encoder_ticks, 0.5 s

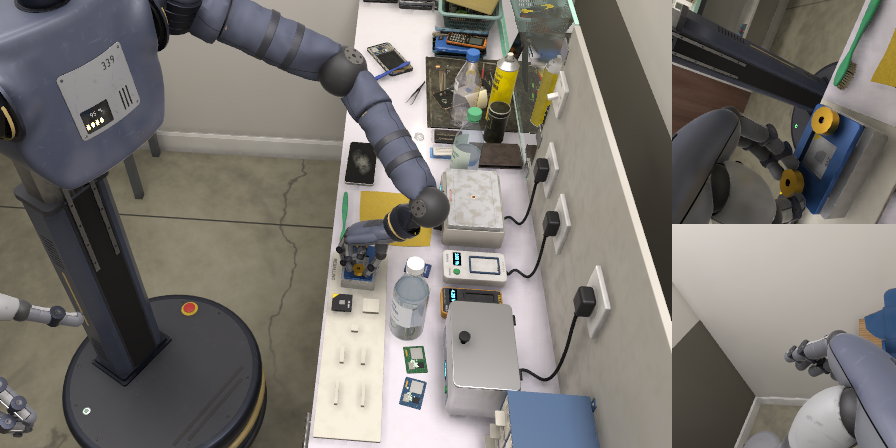R joints 59 105 -44 144 46 -63 140, 460 -372 500, 76 36 -54, 45 -89 3, 96, tips 15 -12 123, 21 106 124, 4 106 125, -13 107 122, -28 104 102. L joints 57 33 -80 59 103 -96 -159, 472 218 61, 0 -31 -95, 100 7 -2, 19, tips 15 -29 124, 24 -64 125, 6 -63 125, -11 -43 56, -22 -42 51. Torso joints 778. Base. Camera 896 -499 1097, -38 56 -74, 83 56 1
2719,3242,1544,3684,2575,1336,3644,96,15,-12,123,21,106,124,4,106,125,-13,107,122,-28,104,102,2702,2423,1132,2720,3221,956,235,19,15,-29,124,24,-64,125,6,-63,125,-11,-43,56,-22,-42,51,778,0,0,2048

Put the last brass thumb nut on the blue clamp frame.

2719,3242,1544,3683,2575,1337,3643,96,15,-12,123,21,106,124,4,106,125,-13,107,122,-28,104,102,2609,2577,1205,2915,3294,1254,668,25,16,-27,124,23,-67,125,6,-67,125,-11,-42,57,-22,-41,53,778,0,0,2048
